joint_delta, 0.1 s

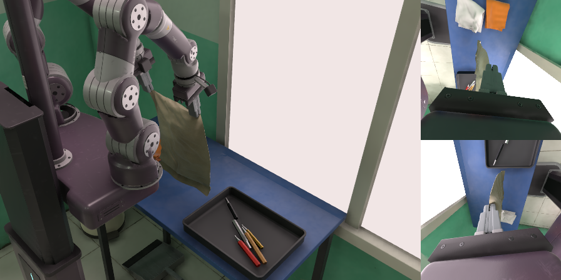R joints -14 -19 27 126 0 31 -87, 333 -120 363, 26 7 -96, -95 -17 -27, 1. L joints -19 -15 21 129 0 29 -70, 332 95 361, 26 -9 -96, 97 3 26, 2. Torso joints 814. Base. Camera -444 -913 1041, 60 56 -58, 69 -72 1

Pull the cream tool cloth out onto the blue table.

R484500473557501499516499 L485505469562507489505498 B500500500
